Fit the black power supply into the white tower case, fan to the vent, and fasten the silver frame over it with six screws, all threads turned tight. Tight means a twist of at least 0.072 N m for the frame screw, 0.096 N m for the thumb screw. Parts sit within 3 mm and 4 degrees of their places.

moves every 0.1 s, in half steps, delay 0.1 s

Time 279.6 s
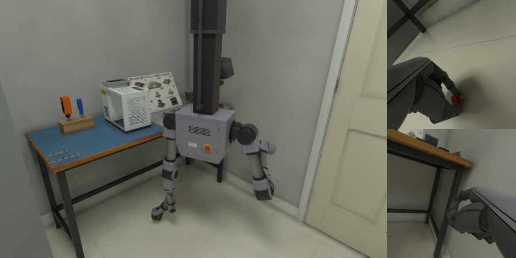C522 R593696634451579537490453588000t533578595i526610621m505540564r489538558l473536555e599703525 L433830607496600501600504501005t514469625i521441625m505457574r489460566l473463560e464708579

Lt501494500i499505500
Lt502493500i500505500
Lt502496499i500501499
Lt502492498i499505498m500500499r500500499l500500499
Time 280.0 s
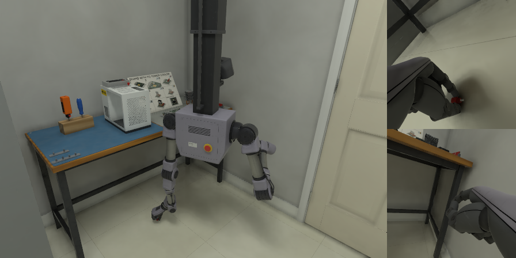C522 R593696635451579537490453588000t533578595i526610621m505540564r489538558l473536555e599703525 L433830607496600502600504501004t513469625i521444626m505457574r489460566l473463560e463708579

Lt502488496i499509496m500500497r500500497l500500497
Li499508497
Lm500500497r500500497l500500497
Lt503488497m500500497r500500497l500500498
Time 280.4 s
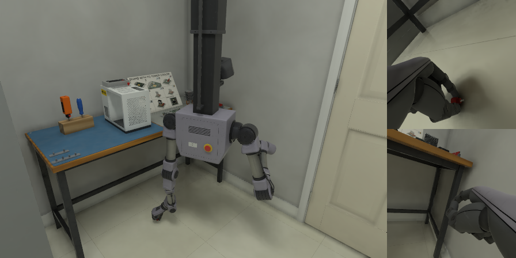C522 R593695635451579537490453588000t533578595i526610621m505540564r489538558l473536555e599703525 L433830607496600502600504501002t513468625i521445625m505456570r489460562l473462556e464708579

Lm500500497l500500498
Lm500500497r500500497l500500498
hold
Lm500500497r500499497l500499498
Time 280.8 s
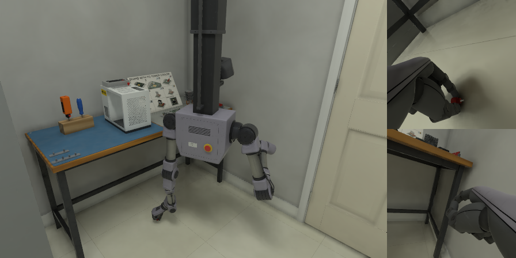C522 R593695635451579537490453588000t533578595i526610621m505540564r489538558l473536555e599703525 L433830607496600502600504501002t513468625i521445625m505456567r489460559l473462554e464708579

hold
L493498498m500500497r500499498l500499498
L493494498
L496488499
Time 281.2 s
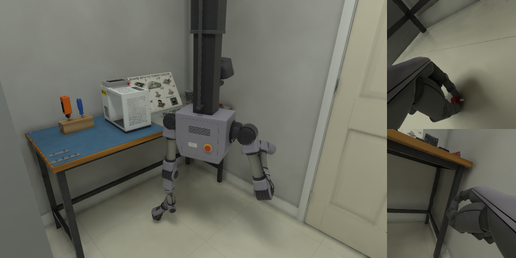C522 R593696634451579537490453588000t533578595i526610621m505540564r489538558l473536555e599703525 L432829607495600501600505501001t513467624i521444625m505456564r488459557l473461552e463708578

L500484500t502491498i499509497m500499499r500499499l500499499
L504482499
L501482498
L500486500
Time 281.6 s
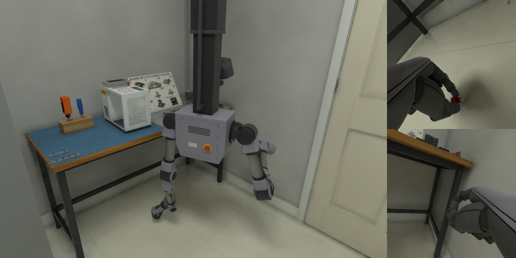C522 R593695634451579537490453588000t533578595i526610621m505540564r489538558l473536555e599703525 L433826607495600501600505501001t513466624i521445625m505455563r488458556l472460551e461707572

hold
hold
hold
hold
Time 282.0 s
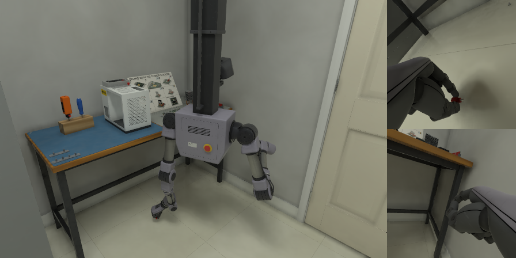C522 R593695635451579537490453588000t533578595i526610621m505540564r489538558l473536555e599703525 L432825607495600501600505501001t513466625i521445625m505455563r488458556l472460551e460707571

hold
hold
L502502499
hold
hold
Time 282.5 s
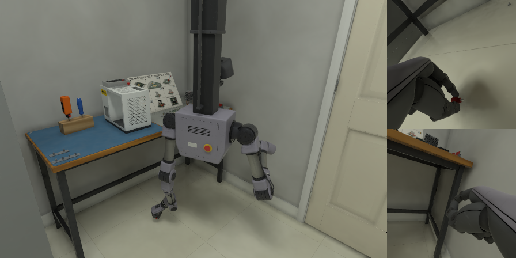C522 R593696634451579537490453588000t533578595i526610621m505540564r489538558l473536555e599703525 L433825606495600501600505501001t513466625i521445625m505455563r488458556l472460551e461707571

L500500500
hold
L498492499
L499480498
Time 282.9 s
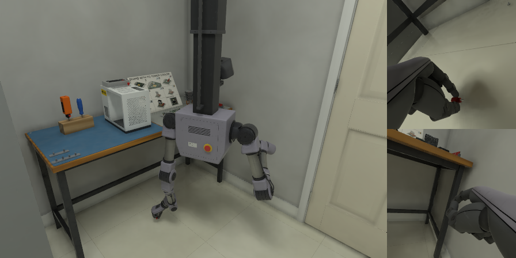C522 R593695635451579537490453588000t533578595i526610621m505540564r489538558l473536555e599703525 L433824607495600501600505501001t513466625i521445625m505455563r488458556l472460551e460706570

L494472485496500501500t502492498i499508497
L489474466490500503500
L481474443485500506500t502493498m500500501l500500501
L476470426479500508500r500500501
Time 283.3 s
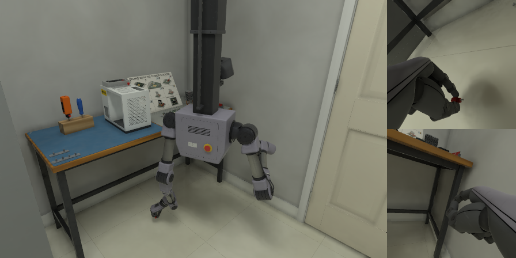C522 R593696634451579537490453588000t533578595i526610621m505540564r489538558l473536555e599703525 L430818598492599493600508500001t513466625i521445625m505455563r488458556l472460551e457704561

L471466413475498509500
L469464405473498509500
L467466405473498509500
L467466405473500509500
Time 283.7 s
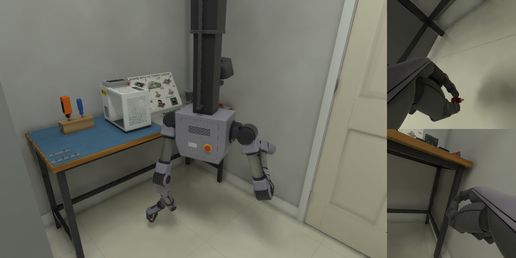C522 R593696634451579537490453588000t533578595i526610621m505540564r489538558l473536555e599703525 L424812580487596477599513500001t513466624i521445625m505455564r488458557l472460552e453699550

L469466405473500509500
L469466405473498509500
L469466405473498509500
L469466405473498509500
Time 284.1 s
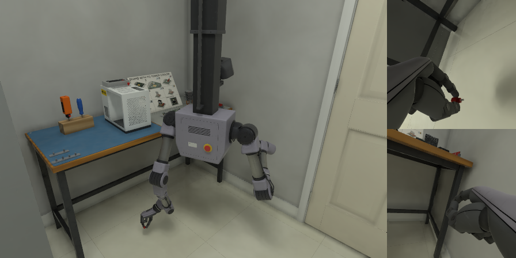C522 R593696634451579537490453588000t533578595i526610621m505540564r489538558l473536555e599703525 L418804560482590459598519497001t513466624i521445625m505455564r488458557l472460552e451693542

L468466403472498510500
L469468405472498510500
L467468405472500510500
L466466403471500508500
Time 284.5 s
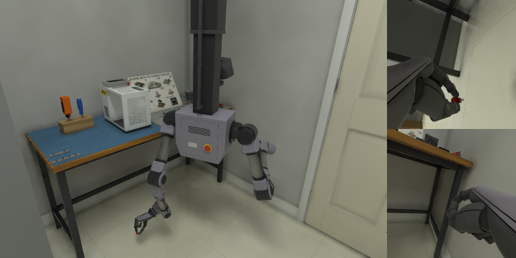C522 R593696634451579537490453588000t533578595i526610621m505540564r489538558l473536555e599703525 L411797539477578442597524494001t513466624i521445625m505455564r488458557l472460552e449689536

L470468409475498507500
L471470415477498508500
L477474428479498508500
L484482448485500506500
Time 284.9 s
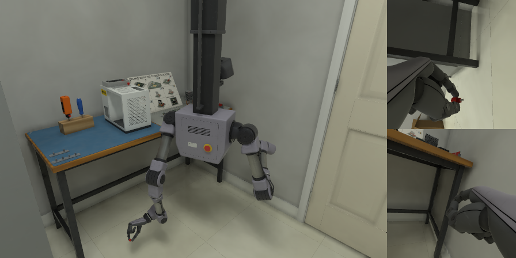C522 R593696634451579537490453588000t533578595i526610621m505540564r489538558l473536555e599703525 L405790521474566430596527490001t513466624i521445625m505455564r488458557l472460552e449686533

L490490472490500503500
hold
L499500498
hold
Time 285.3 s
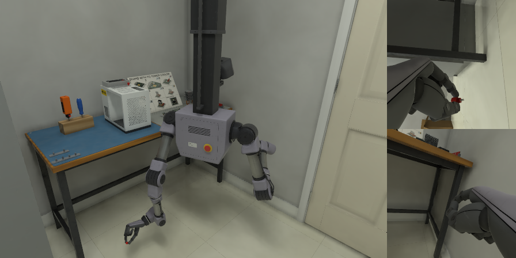C522 R593696634451579537490453588000t533578595i526610621m505540564r489538558l473536555e599703525 L404788517473563427595528489001t513466624i521445625m505455564r488458557l472460552e449686533

hold
R500498500 L500498500
R500492500e500492500 L500492500e500492500
R500482500e500482500 L498482501e500482500
R500474500e499472498 L500474500e501474502
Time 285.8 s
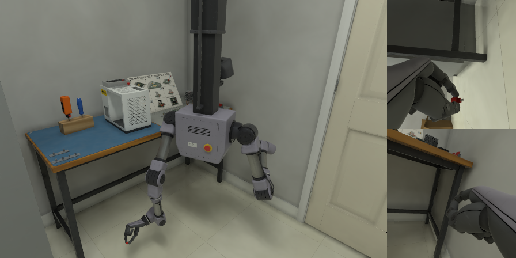C522 R593694634451579537490453588000t533578595i526610621m505540564r489538558l473536555e599701525 L404787517473563427595528489001t513466624i521445625m505455564r488458557l472460552e449684532

R500466500e500464500 L500466500e501466502
R500458500e500458500 L500458500e500458500
R500450500e502456501 L500450500e498450494
R500446500e507456502 L500446500e495448491
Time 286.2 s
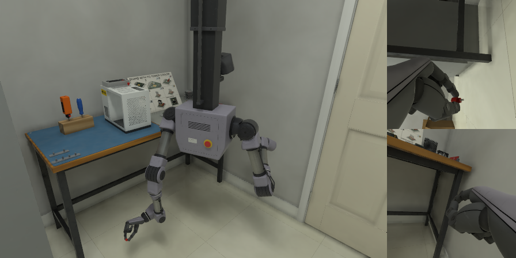C522 R593685634451579537490453588000t533578595i526610621m505540564r489538558l473536555e599693525 L404778517473563427595528489001t513466624i521445625m505455564r488458557l472460552e448676532

R500452500e504458501 L500452500e498452494
R500456500e502456499 L500456500e499456498
R500460500e500458500 L501460502e501460502
R500456500e500456500 L500456500e500456500
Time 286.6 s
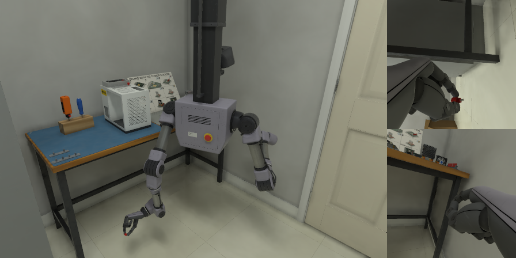C522 R593677634451579537490453588000t533578595i526610621m505540564r489538558l473536555e600684525 L404770517473563427595528489001t513466624i521445625m505455564r488458557l472460552e448666531

R500458500e498456501 L500458500e501458502
R500458500e500456500 L500458500e501458502
R500458500e498458501 L500458500e501458502
R500456500e500458500 L500456500e500456500
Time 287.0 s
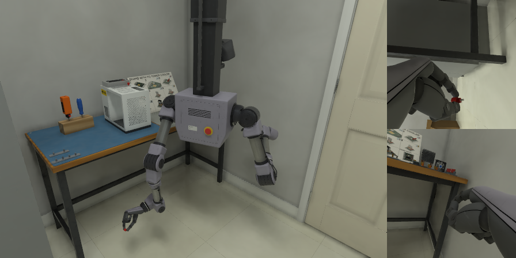C522 R593666634451579537490453588000t533578595i526610621m505540564r489538558l473536555e600675525 L404760517473563427595528489001t513466624i521445625m505455564r488458557l472460552e448657531

R500456500e500456500 L500456500e500456500
R500456500e500456500 L500456500e500456500
R500458500e500456500 L500458500e501458502
R500456500e500456500 L500456500e500456500
